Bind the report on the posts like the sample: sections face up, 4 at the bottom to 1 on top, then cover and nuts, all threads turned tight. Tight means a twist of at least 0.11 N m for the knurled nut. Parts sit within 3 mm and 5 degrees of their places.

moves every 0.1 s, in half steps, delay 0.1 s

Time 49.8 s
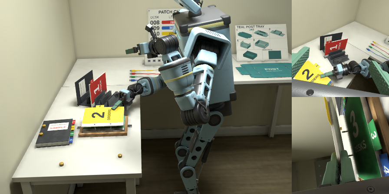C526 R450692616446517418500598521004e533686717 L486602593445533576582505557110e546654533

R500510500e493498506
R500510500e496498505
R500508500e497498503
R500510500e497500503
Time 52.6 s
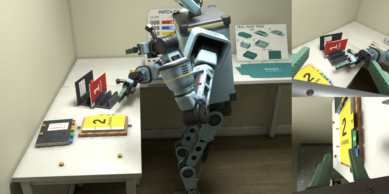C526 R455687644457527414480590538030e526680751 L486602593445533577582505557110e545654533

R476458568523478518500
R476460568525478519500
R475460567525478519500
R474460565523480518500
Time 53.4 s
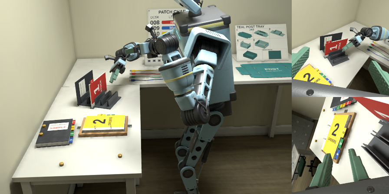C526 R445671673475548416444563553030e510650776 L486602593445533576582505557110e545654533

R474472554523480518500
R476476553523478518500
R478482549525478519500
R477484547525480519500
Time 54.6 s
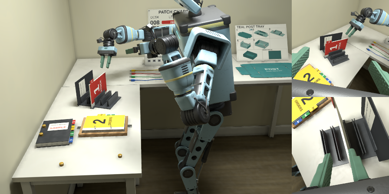C526 R431662701482579442407506537030e502632779 L486602593445533576582505557110e545654533

R484538487510492506500
R485548472505496504500
R488552467
R490546472
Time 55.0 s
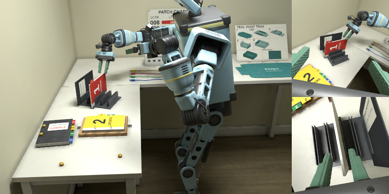C526 R428671698481582446406500533030e500634774 L486602593445533576582505557110e545654533

R492534477
R493522484
R497512490
R499506497
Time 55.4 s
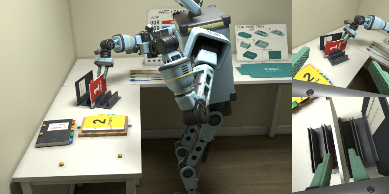C526 R426677693481582446406500533030e498637770 L486602593445533576582505557110e545654533

hold
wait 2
R500500500500500500469
hold
hold
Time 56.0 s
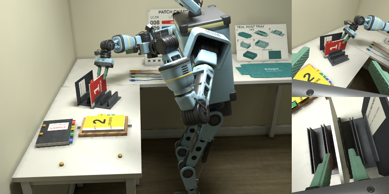C526 R426678693481582446406500533030e498638770 L486602593445533576582505557110e545654533

hold
hold
hold
R500494500
R500484500
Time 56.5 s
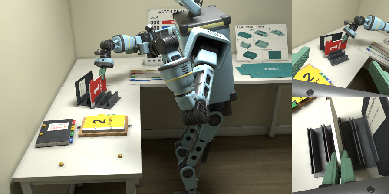C526 R426678693481582446406500533004e498638770 L486602593445533576582505557110e545654533

R500466500
R500450500
R501434498
R503424493496502498500
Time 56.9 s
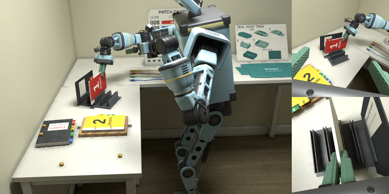C526 R426671693481582446406500533004e497635770 L486602593445533576582505557110e545654533

R505422483490504498500
R510430471484508496500
R514444460480510492500
R519454449474514489500
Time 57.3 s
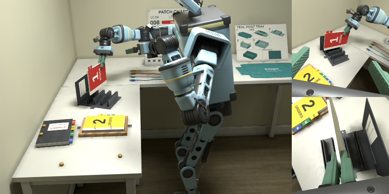C526 R427656690481579442407504536004e496630770 L486602593445533576582505557110e545654533

R521468444473516487500
R519478443471518486500
R519488443472518484500e502518494
R518496445472518484500
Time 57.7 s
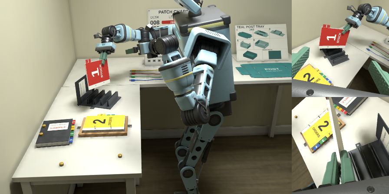C526 R431648678480568429413520545004e495632769 L486602593445533576582505557110e545654533

R518500445473518482500
R517506447473518482500
R516510446473518482500
R516514446473518482500
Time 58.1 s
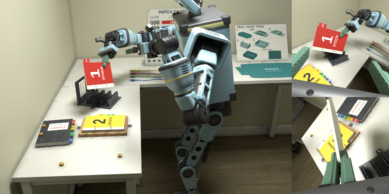C526 R435648666477555420423541550004e496638767 L486602593445533576582505557110e545654533

R517516447473518480500
R517520449473518480500
R515524448475518481500
R516526446475518481500
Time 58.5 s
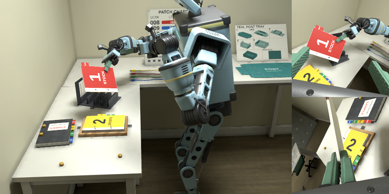C526 R438652655473542414438561549004e498646763 L486602593445533576582505557110e545654533

R517530447476518479500
R517534447476518479500
R515534448476518479500
R515538448476520479500
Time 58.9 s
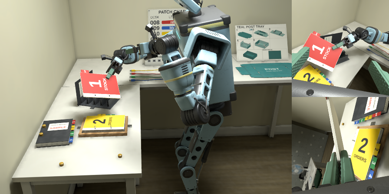C526 R441658643466531411455577544004e501657756 L486602593445533576582505557110e545654533

R516544446476520479500
R516548446476520479500
R516552444479520478500
R517558442479522478500
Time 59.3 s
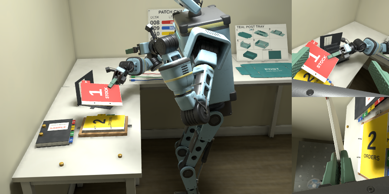C526 R445668632457521412474590535004e511672742 L486602593445533576582505557110e545654533

R516562446480522479500
R516566450483518482500
R512562460486514486500e552524441
R508554471491510490500
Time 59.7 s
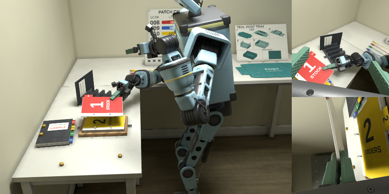C526 R448682620447517417493597524004e526684724 L486602593445533576582505557110e545654533

R505540483494506493500
R503526493497504497500e519506480
R500514500e513504488
R500504500
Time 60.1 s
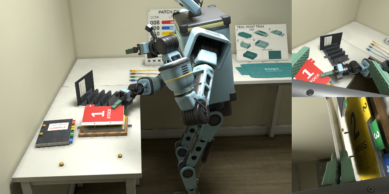C526 R449691616443516419500598520004e532686717 L486602593445533576582505557110e545654533

hold
hold
hold
R500502500
R500506500
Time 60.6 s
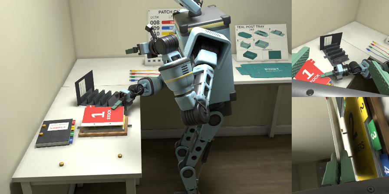C526 R449692616443516419500598520004e533686717 L486602593445533576582505557110e546654533

R503510499
R503510499
R500510500
R500510500
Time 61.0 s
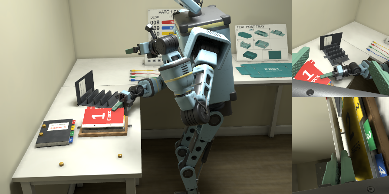C526 R450694616443516419500598520004e533686717 L486602593445533576582505557110e546654533

R500510500
R500510500
R500506500
R500504500
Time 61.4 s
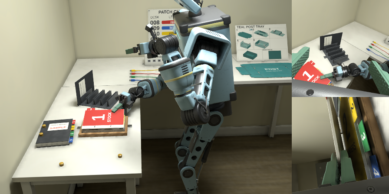C526 R450696616443516419500598519004e532686717 L486602593445533576582505557110e546654533

hold
hold
hold
R500498500500500500519
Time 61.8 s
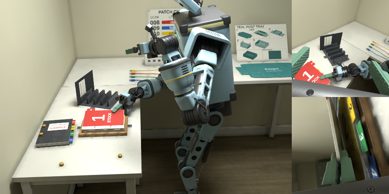C526 R450696616443516419500598520004e532686718 L486602593445533576582505557110e546654533

hold
hold
hold
R503502503
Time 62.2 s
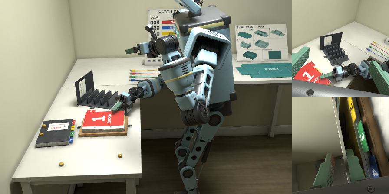C526 R450696616443516419500598520024e532686717 L486602593445533576582505557110e546654533

R507502509
R513500516
R517498527
R522498537
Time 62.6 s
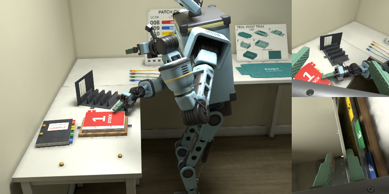C526 R452696618443516419500598520024e534687719 L486602593445533576582505557110e546654533

R526498547503498503500
R523492555507494505503
R514486562510490506500e486492581
R502478568515488511500e464478593
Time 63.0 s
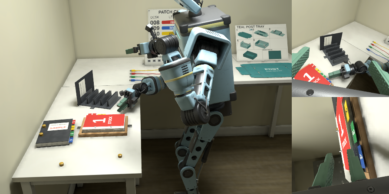C526 R456695629445518418497597523027e539689729 L486602593445533577582505557110e546654533

R489472573520484515500e445462603
R482468577524480516500e431444606
R475464578524480516500e424426607
R468462578524480516500
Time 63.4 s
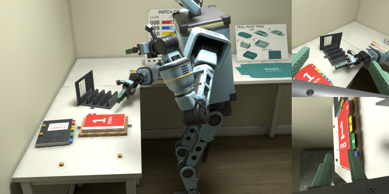C526 R454688645453525415483592537027e528682750 L486602593445533577582505557110e545654533

R466464579525478517500
R462462577525478519503
R458462576525480519500
R457464573524480516500
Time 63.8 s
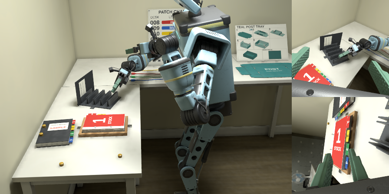C526 R446680661462535414465580548030e514661769 L486602593445533576582505557110e545654533

R458464571524478516500
R458464567525478517500
R456464566525478517500
R455466564523478518503
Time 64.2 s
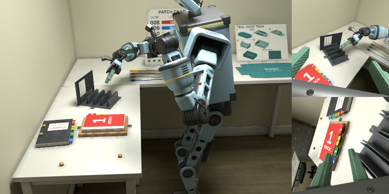C526 R437672677470547417448565555030e509648776 L486602593445533576582505557110e545654533

R455468562523478518500
R457472558525478519500
R456472555525478519500
R457474554525480517500
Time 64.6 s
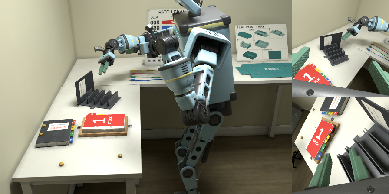C526 R427666690476557422431547555033e505641777 L486602593445533576582505557110e545654533

R460476551525480517500
R461478547525478519500
R462482545523478518500
R463482543523480518500
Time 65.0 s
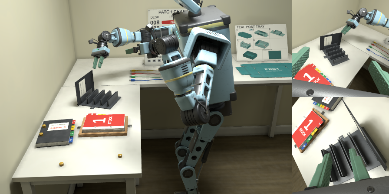C526 R419660701480568429417527550033e499633774 L486602593445533576582505557110e545654533

R466484540525480517500
R469488535524480516500
R471498523520482515500
R473512508516486513500
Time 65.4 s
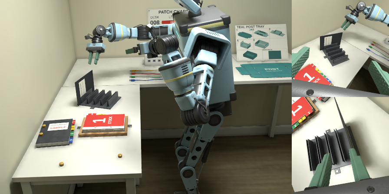C526 R412658709481577439408509539033e494627770 L486602593445533576582505557110e545654533

R477528493513490510500
R480542481508494506500
R482548469503498503500
R486548466
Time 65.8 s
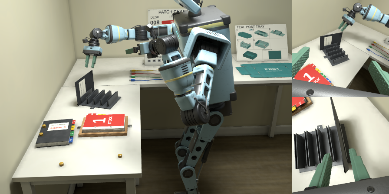C526 R407664707481581444406500533033e491626763 L486602593445533576582505557110e545654533

R490540472
R492528482
R496518488
R499510493
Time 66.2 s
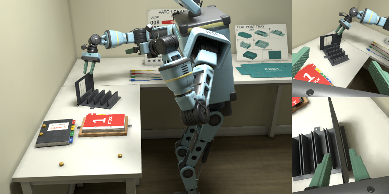C526 R405672701480580444406500533033e489629758 L486602593445533576582505557110e545654533

R500504496
hold
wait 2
R499500502500500500467
hold
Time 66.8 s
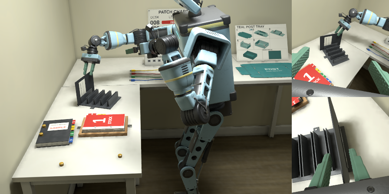C526 R405673700480580444406500533033e489630757 L486602593445533576582505557110e545654533

hold
hold
hold
hold
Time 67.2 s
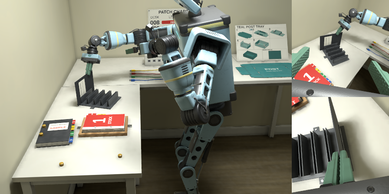C526 R405673701480580444406500533002e489630757 L486602593445533576582505557110e545654533

R498494499
R498484499
R500468500
R500452500
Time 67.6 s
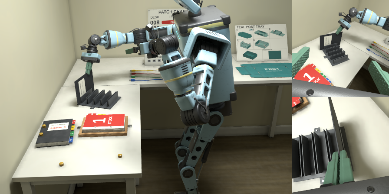C526 R405671700480581444406500533001e488629756 L486602593445533576582505557110e545654533

R501436498
R505426493496502498500
R510426487493506497500
R516432476486510497500
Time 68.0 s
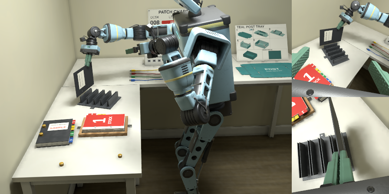C526 R405657699480580443406501534001e488624758 L486602593445533576582505557110e545654533

R521442463481514494500
R529458451476516490500
R532472444472518489500
R532480442470520488500
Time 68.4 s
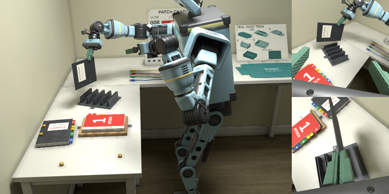C526 R410646691477572434411512544001e489623762 L486602593445533576582505557110e545654533

R531488441471520486500
R530496443471520486500
R531504441472518484500
R531510441472518484500
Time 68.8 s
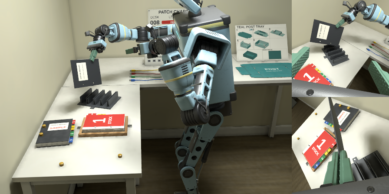C526 R417644679473559424420531552001e492629764 L486602593445533577582505557110e545654533

R529514439472518484500
R531518441470518483500
R531522441471518482500
R530526443473518480500
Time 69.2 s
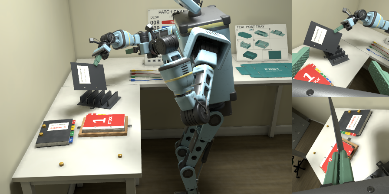C526 R423647666468545417433551553001e494636764 L486602593445533576582505557110e545654533

R528528442473518482500
R528534442473518482500
R531538441473518480500
R532538442474518479500
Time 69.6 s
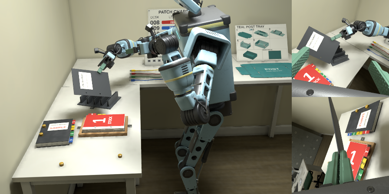C526 R429653653462533413448570549001e497645761 L486602593445533576582505557110e545654533

R532542442474516479500
R532546442473516480500
R532548442474518479500
R532552442474518479500
